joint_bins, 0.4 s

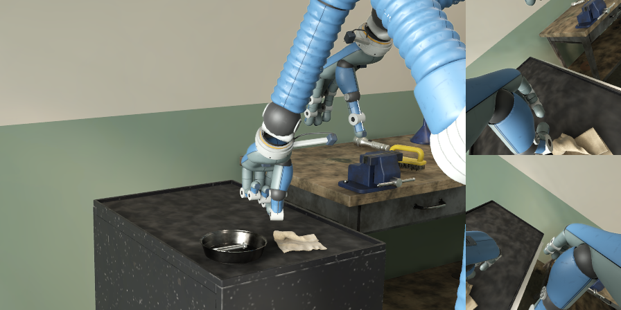R joints 138 7 59 99 97 60 -93, 654 68 268, 0 0 -100, 100 0 0, 154, tips 26 -17 196, 37 167 199, 7 168 200, -22 168 194. L joints 141 -3 -6 117 126 -23 -142, 672 244 48, 3 -1 -100, -94 33 -3, 4, tips 29 -53 176, 32 -97 179, 11 -70 120, -19 -65 106. Torso joints 329. Camera -812 1315 618, 82 -53 -22, -54 -84 2

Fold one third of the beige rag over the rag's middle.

128 128 128 128 128 128 128 255 128 128 128 128 128 128 128 128 128 128 128 128 120 139 130 130 104 116 109 6 128 128 128 128 128 128 128 128 128 128 128 128 128
